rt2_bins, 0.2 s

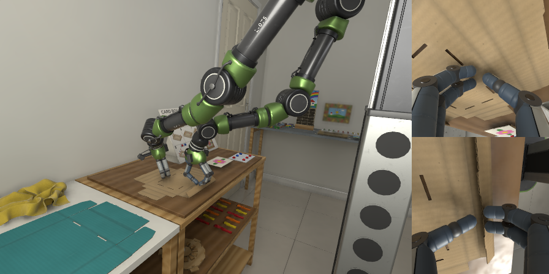R 436 71 807, -24 -1 -97, -97 -4 24, 9, tips 0 -14 130, 12 13 131, -12 13 131. L 609 82 809, -12 -27 -95, 79 -61 7, 8, tips 0 12 143, 12 -14 141, -12 -13 145. Base. Camera -34 796 1195, 52 -83 -22, -84 -54 6

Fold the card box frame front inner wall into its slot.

0 128 128 128 128 128 128 239 128 128 128 128 128 128 128 128 128 128 128 128 128 128 128 252 128 125 127 128 130 128 128 131 128 128 128 128
